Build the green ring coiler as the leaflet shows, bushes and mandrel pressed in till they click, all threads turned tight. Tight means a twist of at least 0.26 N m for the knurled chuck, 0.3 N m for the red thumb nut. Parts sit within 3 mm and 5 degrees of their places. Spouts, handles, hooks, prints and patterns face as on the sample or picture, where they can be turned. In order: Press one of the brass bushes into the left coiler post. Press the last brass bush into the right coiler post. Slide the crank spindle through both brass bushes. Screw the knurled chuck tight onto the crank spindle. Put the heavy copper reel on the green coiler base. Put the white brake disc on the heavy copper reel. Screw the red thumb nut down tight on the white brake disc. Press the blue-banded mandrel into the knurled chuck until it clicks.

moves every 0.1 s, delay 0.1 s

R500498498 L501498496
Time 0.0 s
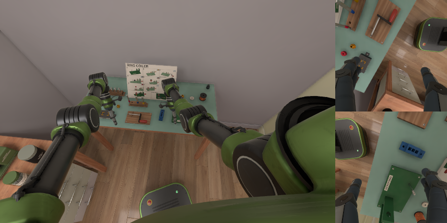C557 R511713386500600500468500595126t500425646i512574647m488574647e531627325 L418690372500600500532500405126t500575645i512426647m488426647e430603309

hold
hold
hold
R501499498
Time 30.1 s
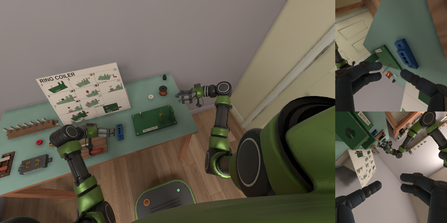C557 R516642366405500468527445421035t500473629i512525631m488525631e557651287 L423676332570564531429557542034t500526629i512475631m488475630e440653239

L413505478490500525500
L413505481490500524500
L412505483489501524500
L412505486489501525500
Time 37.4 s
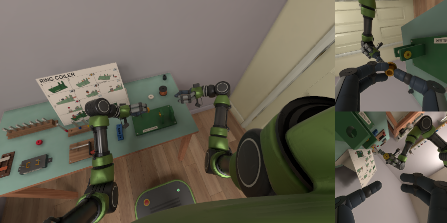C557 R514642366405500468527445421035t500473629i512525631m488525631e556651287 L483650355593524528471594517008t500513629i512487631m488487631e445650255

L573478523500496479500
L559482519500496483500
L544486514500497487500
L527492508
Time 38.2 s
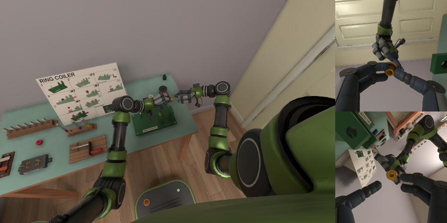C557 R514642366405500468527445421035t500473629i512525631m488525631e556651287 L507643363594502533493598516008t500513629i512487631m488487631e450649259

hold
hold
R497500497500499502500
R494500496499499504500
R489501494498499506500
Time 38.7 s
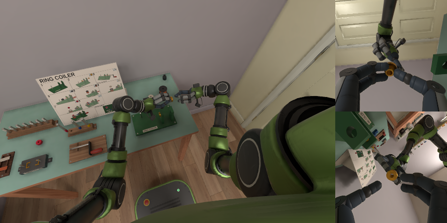C557 R514643366405499468528446421035t500473629i512525631m488525631e556651286 L507643363594502533493599516008t500513629i512487631m488487631e450649259

R486501493498499508500 L499499499
R484500493498499507500 Lt500497499i500506496
R485499494
R489499495
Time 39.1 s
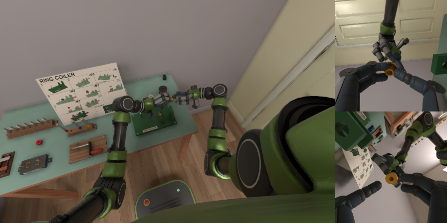C557 R510643364406491467533446422035t500473629i512525631m488525631e555652284 L507643363594502533493599516008t500513629i512487631m488487631e450649259

R493499496
hold
hold
hold
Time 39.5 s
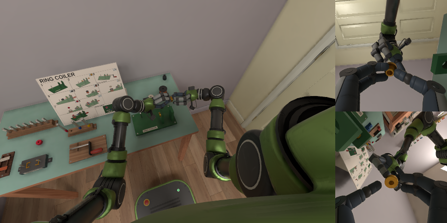C557 R508643363406490467533446423035t500473629i512525631m488525631e555652284 L507643363594502533493599516008t500513629i512487631m488487631e450649259

Rt500504501i500496500m500496500
Ri500495500m500495500
Rt500505500i500495500m500495500
Rt500505500i500495500m500495500
Rt500505500i500495500m500495500
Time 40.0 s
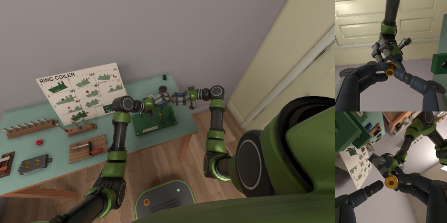C557 R508643363406490467533446423026t500478630i512521631m488521631e555652284 L507643363594502533493599516008t500513629i512487631m488487631e450649259

Rt500505500i500495500m500495500
Rt500501500i500495500m500495500
Ri500495500m500500499
R499499499t500503498i500498498m500498498
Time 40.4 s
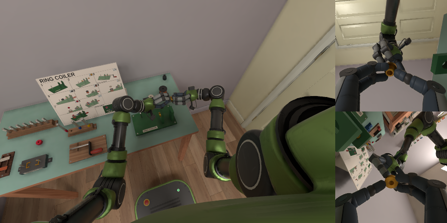C557 R508643363406490467533446423019t500481630i512516631m488517631e555652284 L507643363594502533493599516008t500513629i512488631m488487630e450649259

Rt500508496i500496497m500495497
Rt500510494i500494496m500494497
Rt500507496
Rt500507497m500493497
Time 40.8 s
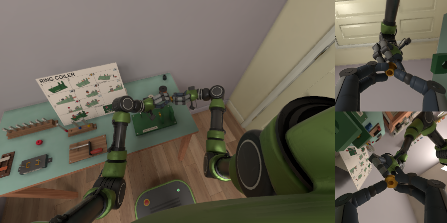C557 R508643363406490467533446423015t500484628i512516631m488517630e555652284 L507643363594502533493599516008t500513629i512488630m488488630e450649259

hold
Rt500509496i500492496m500492497 Lt500498499i500503498m500503498
Rt500509495m500491496 Lt500500501i500501500m500501500
Lt500502500i500498500m500498500
Lt500503500i500497500m500497500
L495499497t500504500i500496500m500496500
L484499494t500508500i500492500m500492500
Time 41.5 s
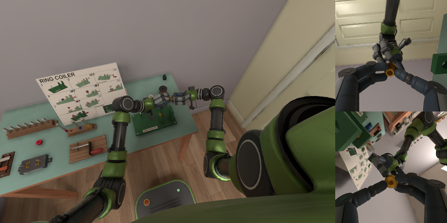C557 R508643363406490467533446423015t500484628i512516631m488517630e555652284 L507643363594502533493599516014t500516629i512485631m488485630e450649259

R503501500500499499500 L467504494499500505500t500513500i500487500m500487500
R508505502499499497500 L447511497497500513500
R516514505498498493500 L432519502495500522500
R524526509495497488500 L421525508493499530500
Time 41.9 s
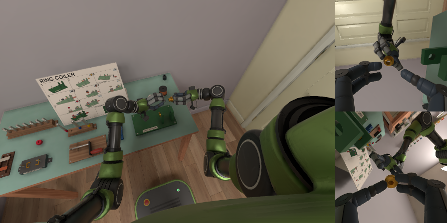C557 R510644364406492466533444424015t500484628i512516631m488517630e555652285 L494646362594512533483598513038t500529629i512473631m488473631e447649260

R529539511492495482500 L417528511492499534500
R529550512490493477500 L415529512491499537500
R521554510490492475500 L414528511490500538500
R509552505491493478500 L413527510489499539500
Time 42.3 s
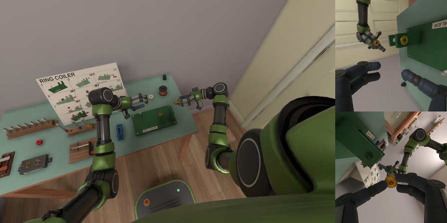C557 R518659368409508460524432431015t500484628i512516631m488517630e558649293 L468656366582548531448586505040t500529629i512472631m488472631e442645268

R498543500494494483500 L411526509488499539500
R489529495496497489500 L411524507486499539500
R488517493498498493500 L411521506485499540500
R491507495 L411519504484498541500
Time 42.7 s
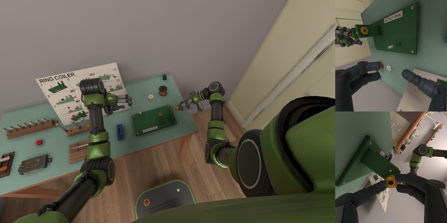C557 R517670367413519455517425437015t500484628i512516631m488517630e557648296 L440665368556580522419558495040t500529629i512472631m488472631e438640277

R495502497 L412517503484498541500
L415515501484498540500
L425512500485499535500
L441508499488499528500
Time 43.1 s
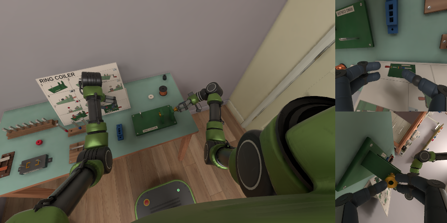C557 R516671367413520455516424437015t500484628i512516631m488517630e556648295 L410671369515599506402515486040t500529629i512472631m488472631e436634285

L460504499491499520500
L477502498
L489501499498500507500
hold
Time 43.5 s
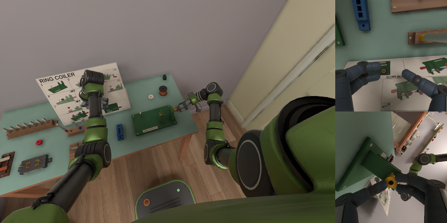C557 R516671367413520455516424437015t500484628i512516631m488517630e556648295 L402672368502600500401502485040t500529629i512472631m488472631e436631288

hold
hold
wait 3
R499499498501501500500
R497499498
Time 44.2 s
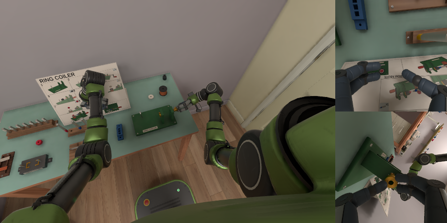C557 R516671367413520455516424437015t500484628i512516631m488517630e556649295 L402672369500600500401500485040t500529629i512472631m488472631e436632288

R495500496
R494500496
R494500496
hold
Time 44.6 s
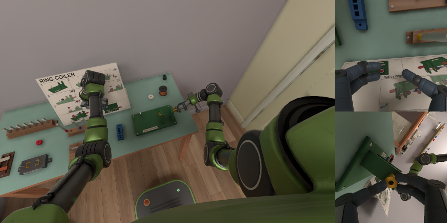C557 R515671366413520455515425436015t500484628i512516631m488517630e556649294 L402672369500600500401500485040t500529629i512472631m488472631e436632288

R496499498500501500500
R497499498500501501500
R497500497499505504500
R497501496498510508500
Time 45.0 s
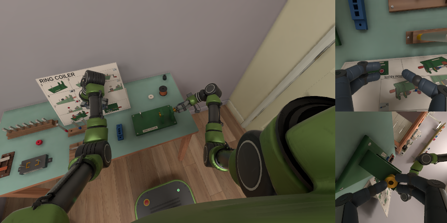C557 R514671366412520456515425436015t500484628i512516631m488517630e556649293 L402672369500600500401500485040t500529629i512472631m488472631e436632288

R498502495496514511500
R498502495496516512500
R498501496497512510500
R496501496498508506500
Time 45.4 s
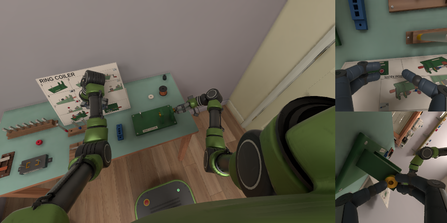C557 R513672365406509468514424437015t500484628i512516631m488517630e555652285 L402672369500600500401500485040t500529629i512472631m488472631e436631288

R495500497
R494500497
R494499497
R493499497
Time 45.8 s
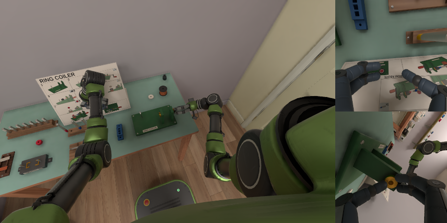C557 R512672365404505473514424437015t500484628i512516630m488517630e555652283 L402672369500600500401500485040t500529629i512472631m488472631e435631288

R499499499
hold
hold
hold
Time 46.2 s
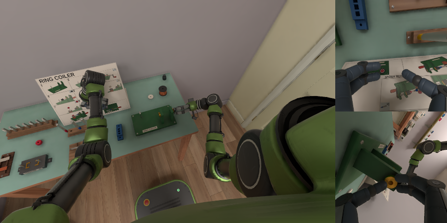C557 R512672365404504473514424437015t500484628i512515630m488517630e555652283 L402672369500600500401500485040t500529629i512472631m488472631e436631288

hold
R499499499
hold
R497499498
R495499497
R493499497
R491499496
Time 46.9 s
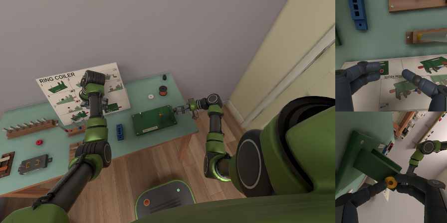C557 R512672364404504473514424437015t500484628i512515630m488516630e555652283 L402672369500600500401500485040t500529629i512472631m488472631e435631288

R489499495
R488499495
R488499495
hold
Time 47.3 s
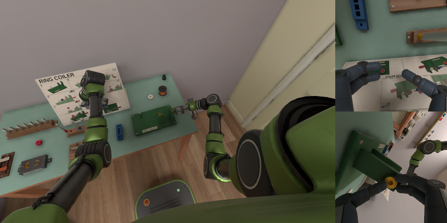C557 R510672364404504473514424437016t500483628i512515630m488516629e554652282 L401672369500600500401500485040t500529629i512472631m488472631e435632288

hold
R495499497t500508497i500494498m500494498 L488496499498500497500
R499499498t500503499i500498499m500498499 L475492500496500494500
R500499499t500499500i500501500m500501500 L454484501493500490500
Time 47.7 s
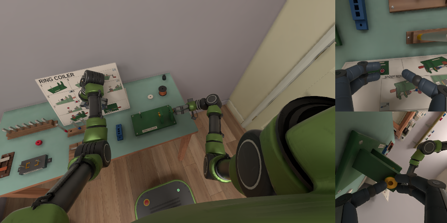C557 R510672364404505473514424437016t500483627i512515629m488516629e554652282 L399671369502600498401502485040t500529629i512472631m488472631e433630289

R500499499t500498500i500502500m500502500 L437478500491500486500
R507498502t500496500i500504500m500504500 L424473493490500483500
R513495506502498498500t500494501i500505500m500505500 L418472484491501482500
R510486513505495494500t500488502i500511501m500510501 L416473472494501482500
